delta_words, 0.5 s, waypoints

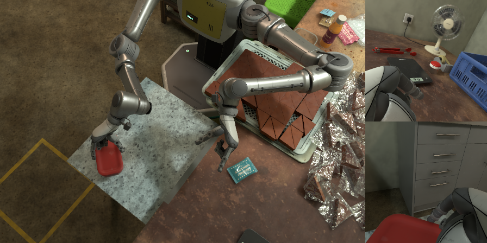R -263 1143 392, 11 88 -46, -97 -1 -23, 64, tips 10 -4 134, 17 105 136, 7 48 68, -11 47 60. L 114 985 336, -64 58 -51, -63 0 78, 72, tips 9 10 133, 16 -111 135, 7 -47 80, -11 -44 71. Camera 1219, 2 91 42, 100 -2 0

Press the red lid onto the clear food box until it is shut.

R right 0 open 2t500499500i500502500m500500500r500500500 L open 1t500499500i500499500m500500500r500500500
